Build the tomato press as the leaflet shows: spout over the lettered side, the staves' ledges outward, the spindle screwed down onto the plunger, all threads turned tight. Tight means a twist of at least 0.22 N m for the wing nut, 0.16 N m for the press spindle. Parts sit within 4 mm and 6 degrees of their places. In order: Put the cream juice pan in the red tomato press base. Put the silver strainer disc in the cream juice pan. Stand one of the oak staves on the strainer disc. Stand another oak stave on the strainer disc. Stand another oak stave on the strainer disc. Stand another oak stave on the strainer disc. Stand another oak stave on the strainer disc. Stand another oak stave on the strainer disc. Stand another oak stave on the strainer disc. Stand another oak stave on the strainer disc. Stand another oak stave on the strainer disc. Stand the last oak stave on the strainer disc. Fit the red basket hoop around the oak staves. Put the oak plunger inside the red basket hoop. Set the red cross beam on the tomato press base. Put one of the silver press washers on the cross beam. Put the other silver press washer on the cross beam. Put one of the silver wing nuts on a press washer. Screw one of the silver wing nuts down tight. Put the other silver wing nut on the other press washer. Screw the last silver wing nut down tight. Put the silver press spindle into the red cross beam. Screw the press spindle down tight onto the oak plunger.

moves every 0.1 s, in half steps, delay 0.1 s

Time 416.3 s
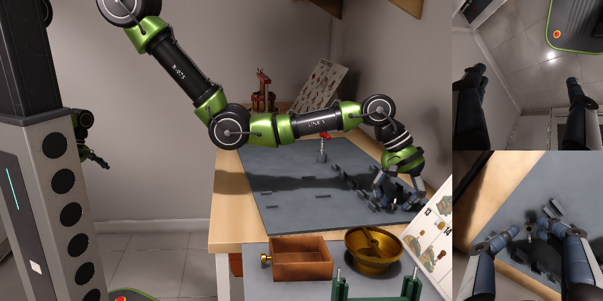C521 R603606438500600500417500556027t500478646i512522647m488522647e504560460 L367634549515595526451530418126t500575645i512426647m488426647e324560476

Rt500504500i500496500m500496500
Rt500505500i500495500m500495500
Rt500505500i500495500m500495500
Rt500505500i500495500m500495500
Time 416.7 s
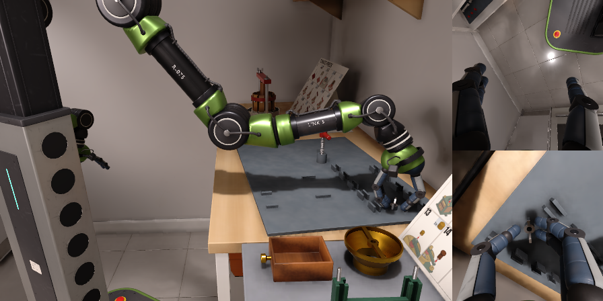C521 R603606438500600500417500556019t500481646i512518647m488518647e503560460 L367634549515595526451530418126t500575645i512426647m488426647e324560477

Rt500505500i500495500m500495500
Rt500505500i500495500m500495500
Rt500505500i500495500m500495500
Rt500501500i500495500m500494500
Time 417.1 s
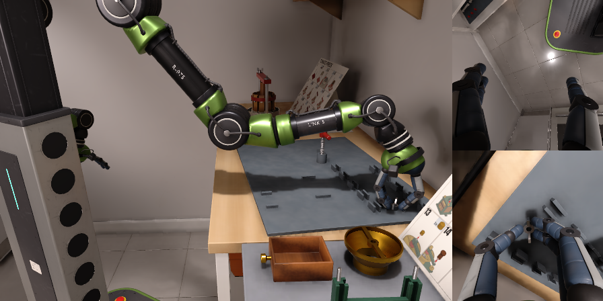C521 R603606437501600500417500556011t500485646i512514647m488513647e503560460 L367634549515595526451530418126t500575645i512426647m488426647e324560477

Rt500503499i500498499m500498499
Rt500507497i500496498m500496498
Rt500512495i500494497m500493497
Rt500512495i500493497m500492497
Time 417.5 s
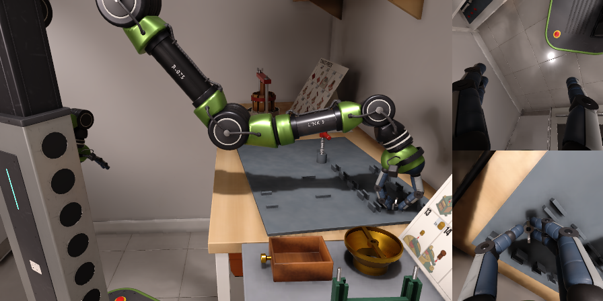C521 R603606437500600500417500556009t500486645i512512647m488512647e503560460 L367634549515595526451530418126t500575645i512426647m488426647e324560477

R496500502i500492497m500492497
R499492503
R500482504
R504464520500498500500
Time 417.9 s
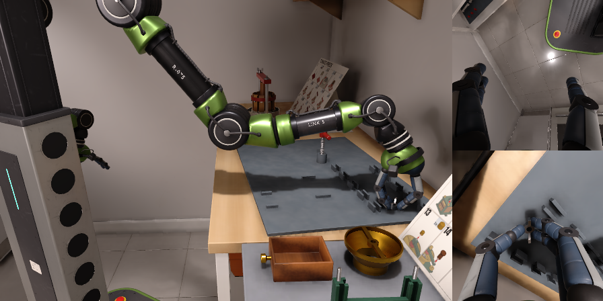C521 R603606438500600500417500556007t500487645i512512646m488511647e504560460 L367634549515595526451530418126t500575645i512426647m488426647e324560477

R508446540500494500500
R514430570500490500500
R523420597500486500500
R527416617498484501500
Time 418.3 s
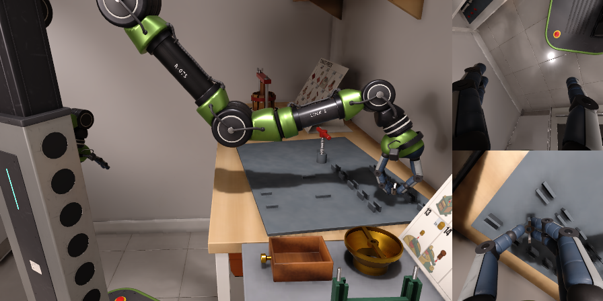C521 R605597445500600500415500553007t500487645i512512646m488511647e505559462 L367634549515595526451530418126t500575645i512426647m488426647e324560476

R529416627498482501500
R528414629500480500500t500508497i500493497m500493497
R528414629500480500500t500506498i500494498m500494498
R526418624500482500500
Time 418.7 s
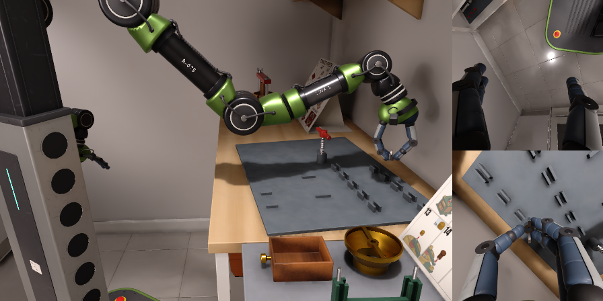C521 R611581470500600499409500542007t500487645i512512646m488511647e513552473 L367634549515595526451530418126t500575645i512426647m488426647e324560477

R524424614500484500500
R518440590502486499500
R511456563502490499500
R505474533
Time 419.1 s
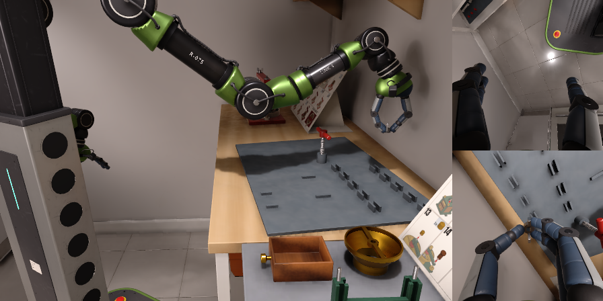C521 R615571486500600499406500535008t500487645i512512647m488512647e518547479 L367634549515595526451530418126t500575645i512426647m488426647e324560477

hold
hold
R496498500
hold
hold
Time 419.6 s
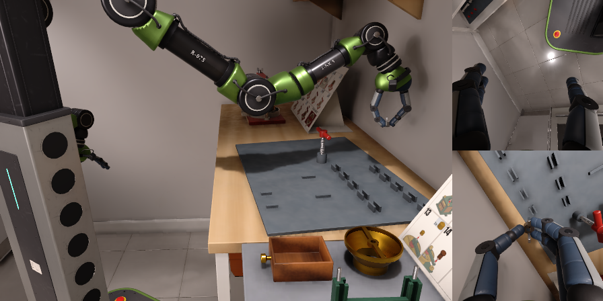C521 R615569489500600500406500533008t500487645i512512647m488512647e519545481 L367634549515595526451530418126t500575645i512426647m488426647e324559476

B500500507
B500500521
B500501536
B500501549
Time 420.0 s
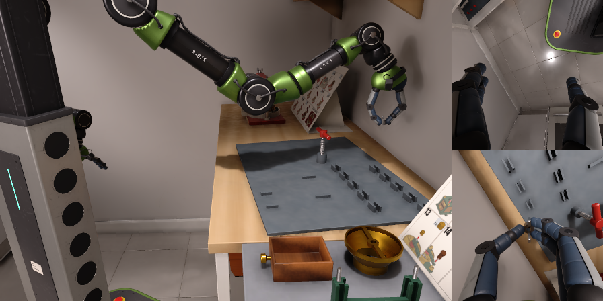C521 R615569501500600500404500528008t500487645i512512647m488512647e519545488 L364634548513595527456530416126t500575645i512426647m488426647e324560473

B499501560
B499501568
B499501573
B500501575
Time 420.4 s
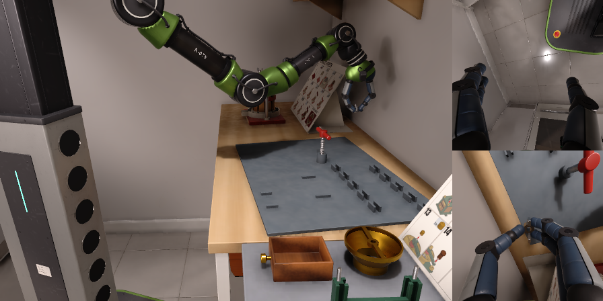C521 R606569544500600500400500509008t500487645i512512647m488512647e514545513 L350634541508595529473530409126t500575645i512426647m488426647e326560460

B499501574
B499501569
B499501560
R498496496 B500501549
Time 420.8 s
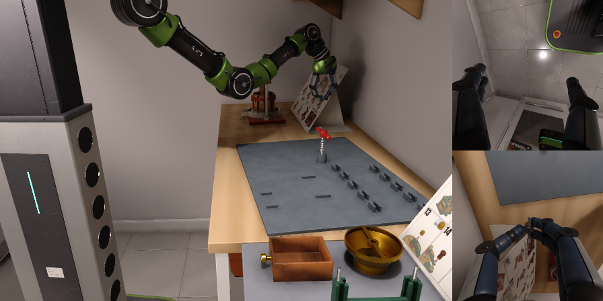C521 R590569582500600500400500491008t500487645i512512647m488512647e507545532 L340634533503595530490530405126t500575645i512426647m488426647e330559450

B500501536
B500500522
hold
hold
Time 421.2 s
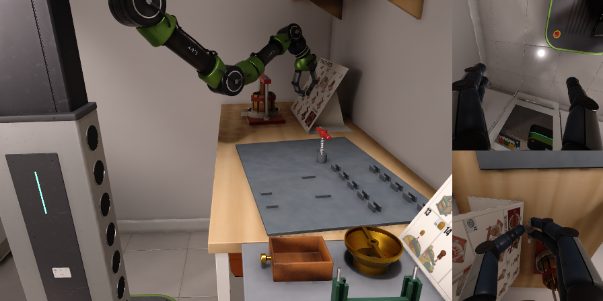C521 R580569600501600500402500482008t500487645i512512647m488512647e500545545 L335634528500595530499530405126t500575645i512426647m488426647e333559443

hold
hold
hold
R489486509500498500500
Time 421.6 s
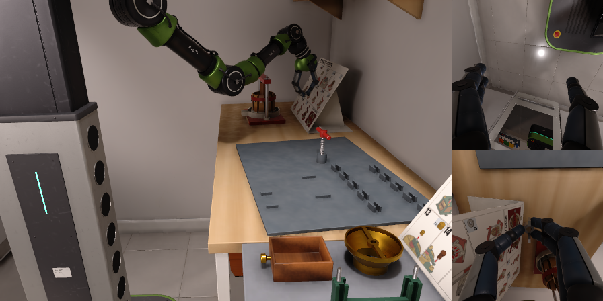C521 R580569600500600500402500482008t500487645i512512647m488512647e500545545 L335634528500595530498530405126t500575645i512426647m488426647e333559444

R477472523500494500500
R457450548501488502500
R438434569501484502500
R422422589501480502500
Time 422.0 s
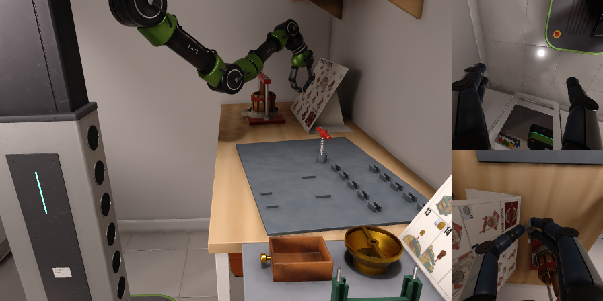C521 R574563606500600500403500476008t500487645i512512647m488512647e499542549 L335634528500595530498530405126t500575645i512426647m488426647e333560444

R411422602501476502500
R403432610500474504500
R400446613500472504500
R401464611500474504500
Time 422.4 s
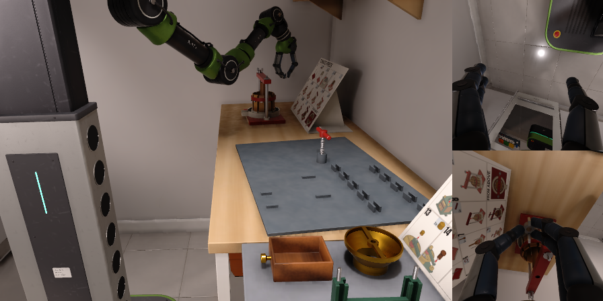C521 R561552623498600500407498464008t500487645i512512647m488512647e496537557 L335634528500595530498530405126t500575645i512426647m488426647e333560444

R407478604502476504500
R424490582502480504500
R444494558501486502500
R469498530501492502500
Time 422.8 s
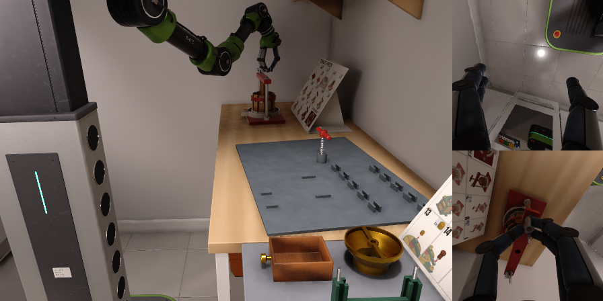C521 R545549641496600499413496451008t500487645i512512647m488512647e490530568 L335634528500595530498530405126t500575645i512426647m488426647e333559443

R486496512
hold
R497498497502500499500
hold
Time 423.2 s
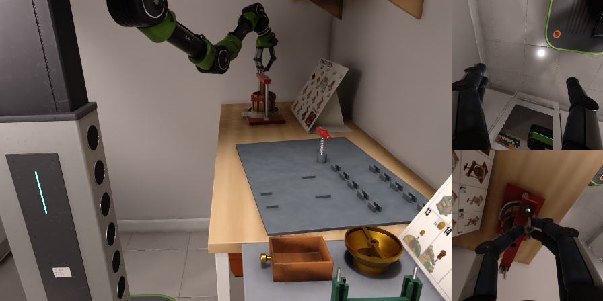C521 R544549643496600499414496449008t500487645i512512647m488512647e489530569 L335634528500595530498530405126t500575645i512426647m488426647e333559443

hold
hold
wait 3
R499496498
hold
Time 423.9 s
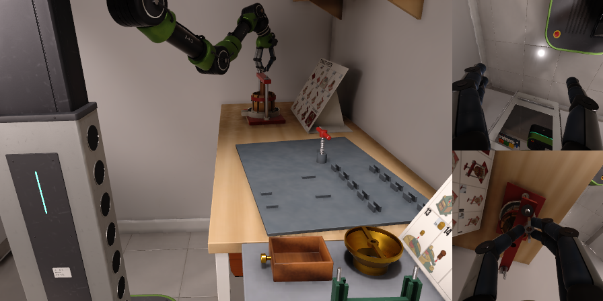C521 R543549643496600500414496450008t500487645i512512647m488512647e489530568 L335634528500595530498530405126t500575645i512426647m488426647e333559443

hold
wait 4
R500500494
R502504488
R506508482
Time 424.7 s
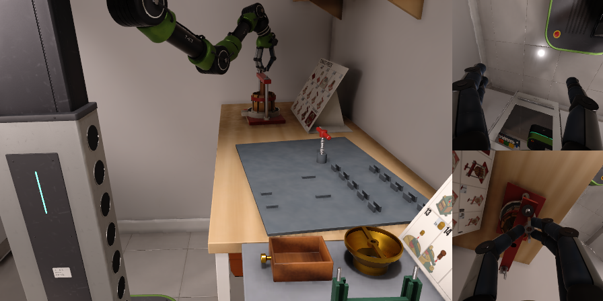C521 R544549643496600500414496449008t500487645i512512647m488512647e489530568 L335634528500595530498530405126t500575645i512426647m488426647e333559443

R508512477
R508514477
R505516481497498499500
R502516488
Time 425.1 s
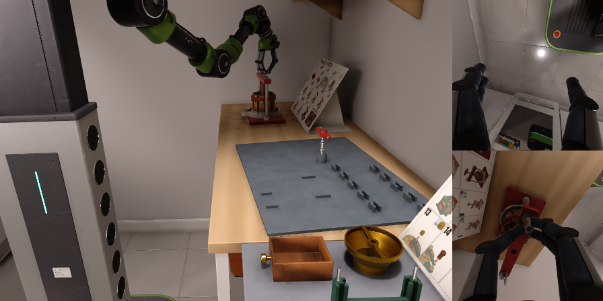C521 R545551639496600500414496450008t500487645i512512647m488512647e489533566 L335634528500595530498530405126t500575645i512426647m488426647e333559443

R500514494
R498512496500500500500
R499508498
hold
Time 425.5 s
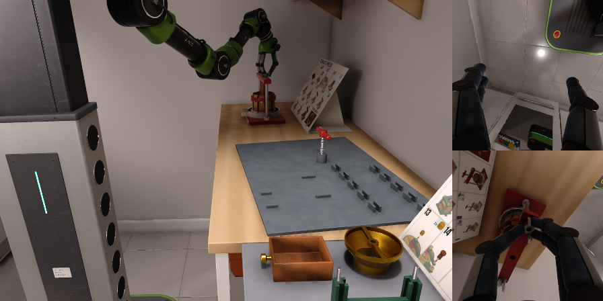C521 R546554638496600498414496449008t500487645i512512647m488512647e489534565 L335634528500595530498530405126t500575645i512426647m488426647e333559443

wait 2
Rt500503500i500497499m500497499
Rt500501500i500500501m500500501
Rt500499500i500502500m500502500
Rt500497500i500503500m500503500
Rt500496499i500504499m500504499
Rt500492500i500509500m500509500
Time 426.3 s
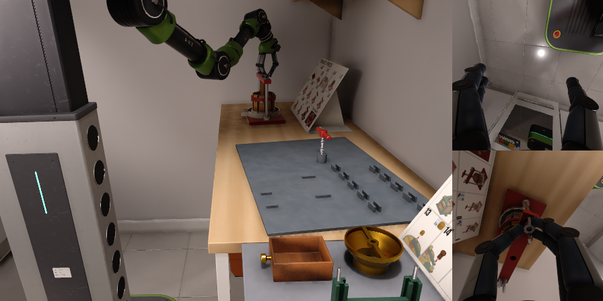C521 R546555639496600499414496449013t500484646i512514647m488514647e489534565 L335634528500595530498530405126t500575645i512426647m488426647e333559443

R497498497t500486500i500515500m500515500
Ri500512500
Rm500508500
hold
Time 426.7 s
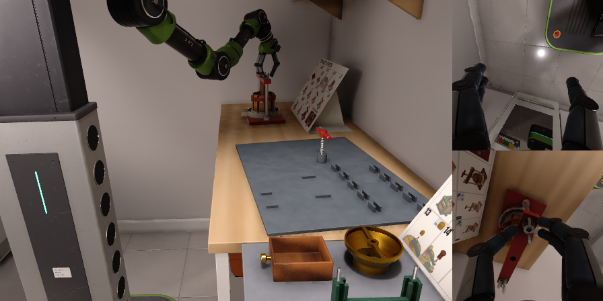C521 R546555638496600499414496449039t500471646i512527647m488528647e489535565 L335634528500595530498530405126t500575645i512426647m488426647e333559443

hold
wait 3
R489490470502500495500
R479484446503500492500
R463486437503500492500
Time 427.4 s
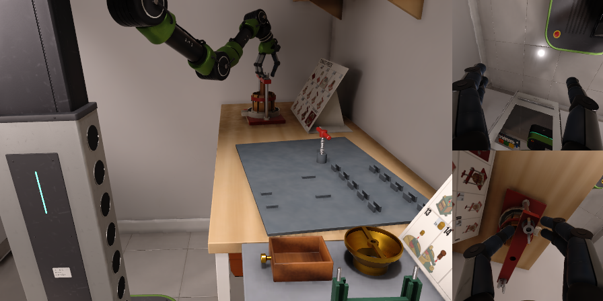C521 R545554636498600499414498449042t500470646i512529647m488529647e488539563 L335634528500595530498530405126t500575645i512426647m488426647e333559443

R450490454
R442496485
R443498515
R461498540t500504500
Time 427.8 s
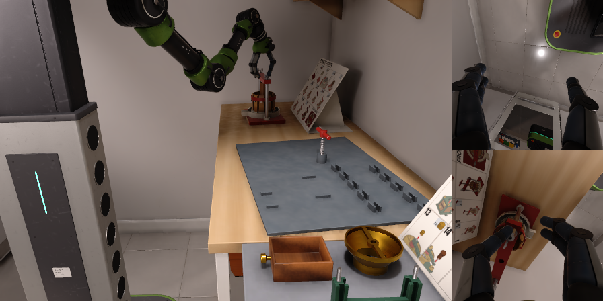C521 R538553630501600501414501449045t500467646i512529647m488529647e483545560 L335634528500595530498530405126t500575645i512426647m488426647e333559444

R483498557
R515498552t500503500
R541498537
R554500504t500498500
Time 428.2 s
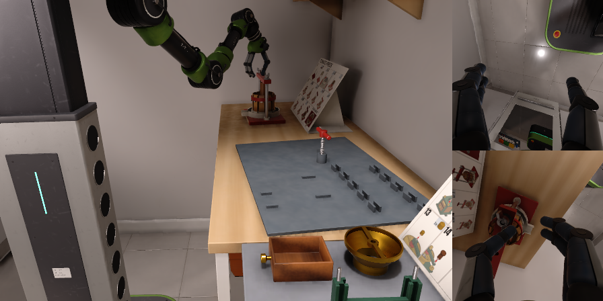C521 R535553637500600500414500449038t500473645i512529647m488529647e482541564 L335634528500595530498530405126t500575645i512426647m488426647e333560444

R552500474t500496500
R530498448t500495500
R502498438t500495500
R471498447
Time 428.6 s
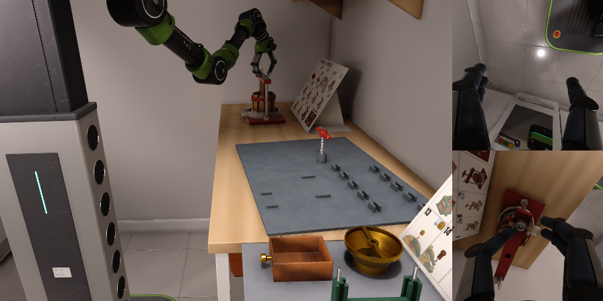C521 R543553635500600500414500449042t500470645i512529647m488529647e486541562 L335634528500595530498530405126t500575645i512426647m488426647e333559443

R448498470
R442498502t500502500
R450498530
R475498549t500505500
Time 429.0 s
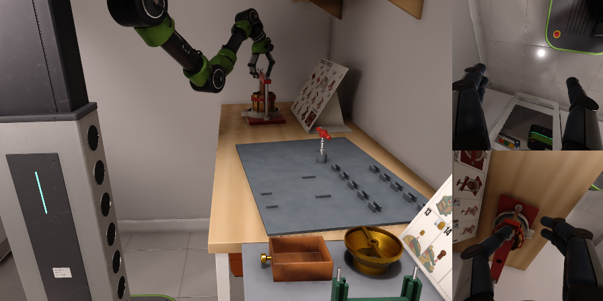C521 R537553630501600500414501449046t500466645i512529647m488529647e483545560 L335634528500595530498530405126t500575645i512426647m488426647e333559444

R499498559
R530500546t500503500
R549500523
R553500487t500497501
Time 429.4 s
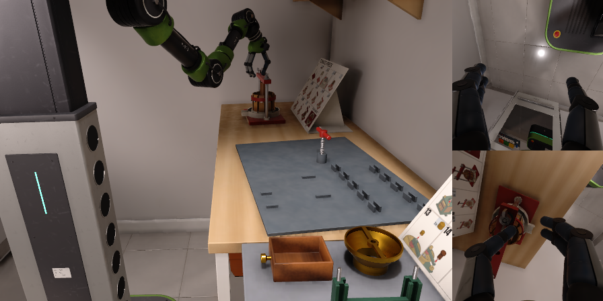C521 R537553639500600500414500449038t500474645i512529647m488529647e484538565 L334634528500595530498530405126t500575645i512426647m488426647e333560444

R543498458t500496501
R515498442t500496501
R488498440t500496501
R457498459t500499500
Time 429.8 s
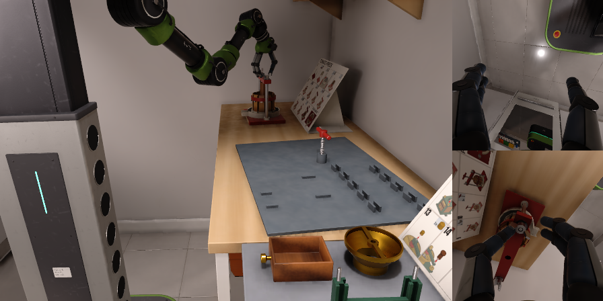C521 R543553635500600500414500449042t500470646i512529647m488529647e486540562 L335634528500595530498530405126t500575645i512426647m488426647e333559443

R442498485
R445498519t500503499
R461498542t500505499
R489498557t500505499
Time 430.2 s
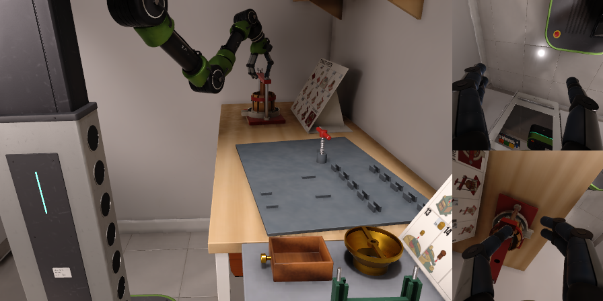C521 R537554630501600500414501449046t500466646i512529647m488529647e483545560 L335634528500595530498530405126t500575645i512426647m488426647e333559444

R517498556
R544500532
R555500503
R550500468t500496501
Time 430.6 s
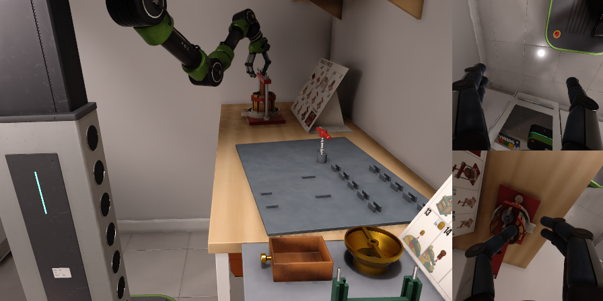C521 R538554639500600500414500449038t500474645i512529647m488529647e485538565 L334634528500595530498530405126t500575645i512426647m488426647e333560444

R530498446t500495501
R497496441
R468498449
R446498475
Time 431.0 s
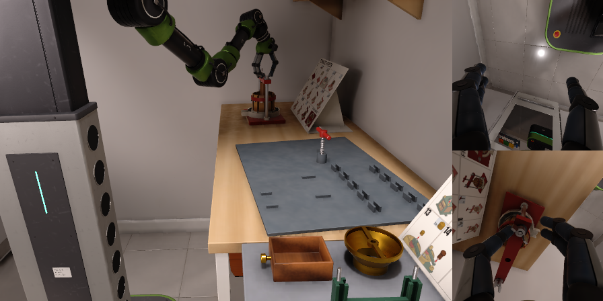C521 R543554633500600500414500449044t500468646i512529647m488529647e486541561 L335634528500595530498530405126t500575645i512426647m488426647e333559443

R441498503
R455498532t500504499
R477498553t500505499
R506498556
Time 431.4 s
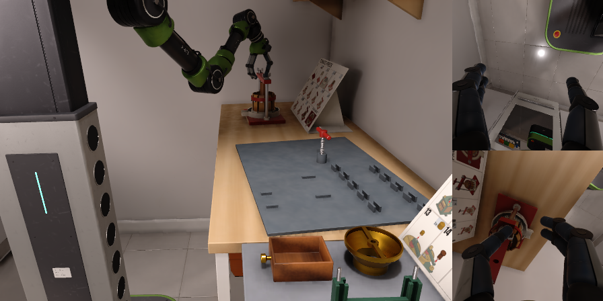C521 R535554632501600500414500450044t500468646i512529647m488529647e482544562 L335634528500595530498530405126t500575645i512426647m488426647e333559444

R532498545t500502500
R547498513
R548500484t500497501
R535500475t500496501
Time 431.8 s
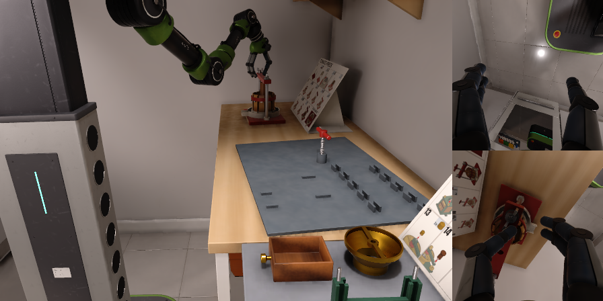C521 R539554639500600500414500449038t500474645i512529647m488529647e485539564 L334634528500595530498530405126t500575645i512426647m488426647e333559443

Rt500496501
Rt500496501
hold
hold
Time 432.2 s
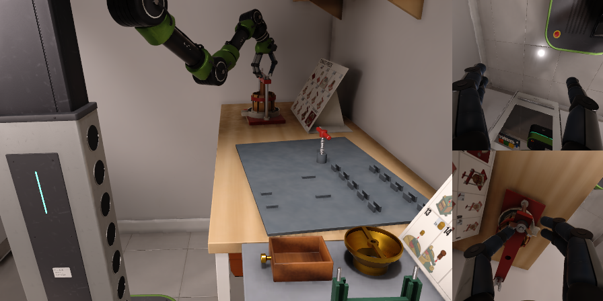C521 R543554636500600500414500449043t500469646i512529647m488529647e486539563 L335634528500595530498530405126t500575645i512426647m488426647e333559443

hold
hold
hold
R497498482t500501499
R496498469
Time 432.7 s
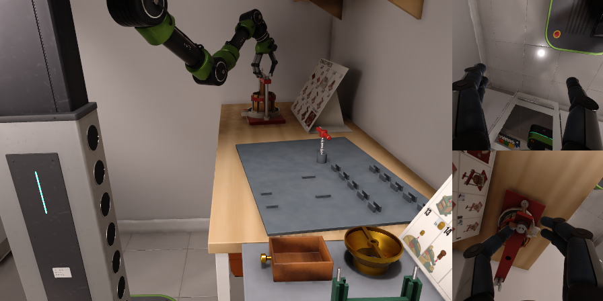C521 R543554636500600500414500449043t500468646i512529647m488529647e486539563 L335634528500595530498530405126t500575645i512426647m488426647e333559443

R486498460t500502499
R476496464
R468496476t500503500
R465496489t500504500
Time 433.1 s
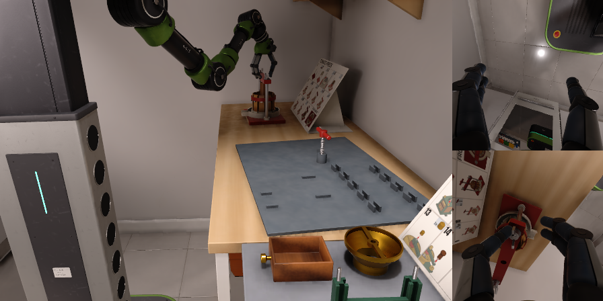C521 R541554630500600500414501449045t500467646i512529647m488529647e485544560 L335634528500595530498530405126t500575645i512426647m488426647e333559443

R467498499
R474498505t500507499
Rt500509499
Rt500511498
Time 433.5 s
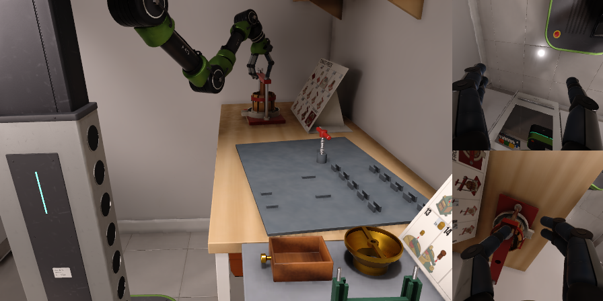C521 R538554630501600500414501450048t500464646i512529647m488529647e483545560 L335634528500595530498530405126t500575645i512426647m488426647e333559444

R486498504t500512498
Rt500513498
Rt500514498
Rt500515497
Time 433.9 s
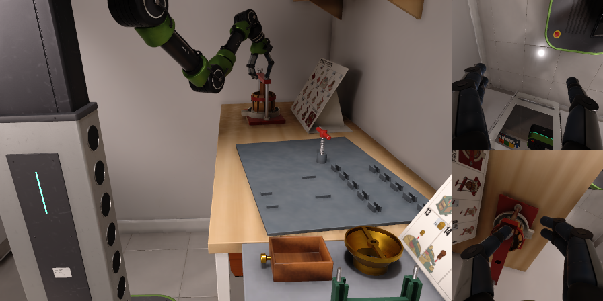C521 R538554630501600500413501450048t500464646i512529647m488529647e483545560 L335634528500595530498530405126t500575645i512426647m488426647e333560444

Rt500516497
Rt500516497
Rt500516497
Rt500516497
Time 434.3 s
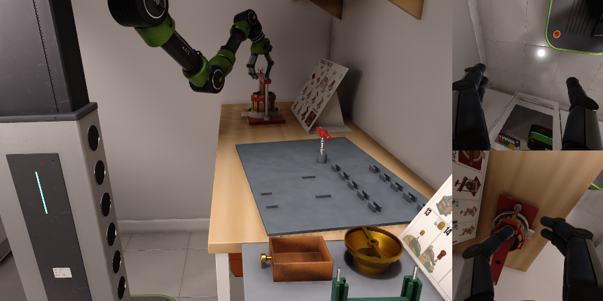C521 R538554630501600500413501450044t500468646i512529647m488529647e483545560 L335634528500595530498530405126t500575645i512426647m488426647e333560444

Rt500515496
hold
hold
hold
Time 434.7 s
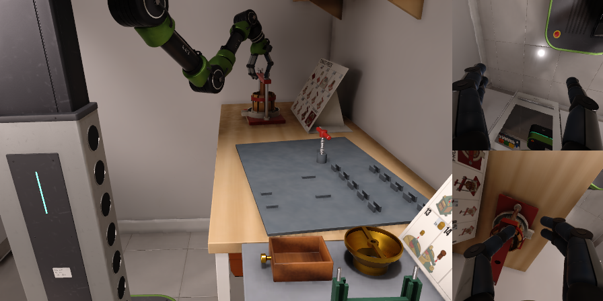C521 R538554630501600500413500450040t500471645i512529647m488529647e483545560 L335634528500595530498530405126t500575645i512426647m488426647e333559444

hold
R494490500t500506499i500499500m500499499
R502482495t500505500
R516478476501500502500m500499500
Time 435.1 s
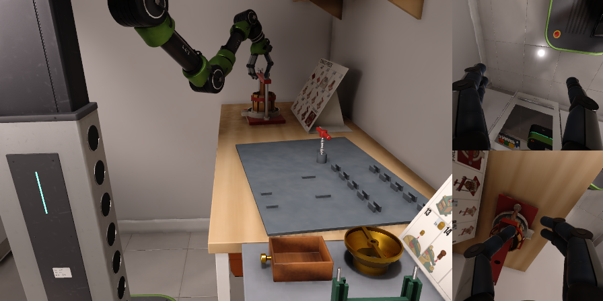C521 R538554630500600500414500450038t500473645i512528647m488528646e483545560 L335634528500595530498530405126t500575645i512426647m488426647e333559443

R532480452500506504500
R551502416498514505500t500501500
R563526387497520508500t500496500
R567546370496524510500t500495501
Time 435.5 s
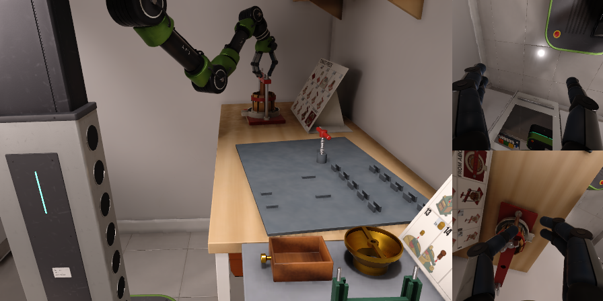C521 R543553621498600499411498454035t500476645i512528647m488528647e486545558 L334634528500595530498530405126t500575645i512426647m488426647e333559443

R562552368496526510500
R548546391497522508500
R531532420498516505500t500499500
R515516457497508503500
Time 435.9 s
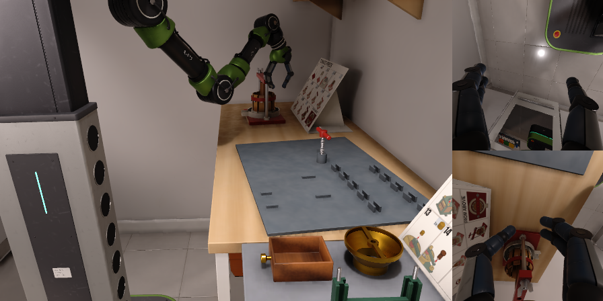C521 R554561600492600498406492467039t500471646i512528647m488528647e491552546 L335634528500595530498530405126t500575645i512426647m488426647e333559443

hold
R500500494
hold
hold
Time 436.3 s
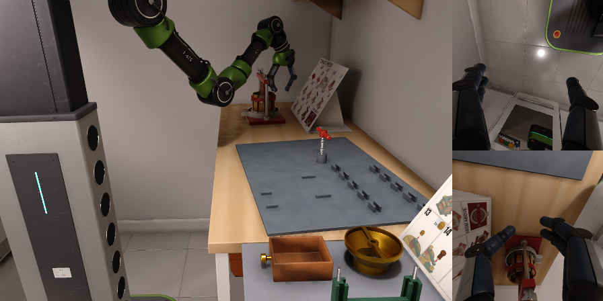C521 R555563596491600497405490469040t500471646i512528647m488528647e491553543 L335634528500595530498530405126t500575645i512426647m488426647e333560444

B497499500
B488495501
B475489501
B462483502
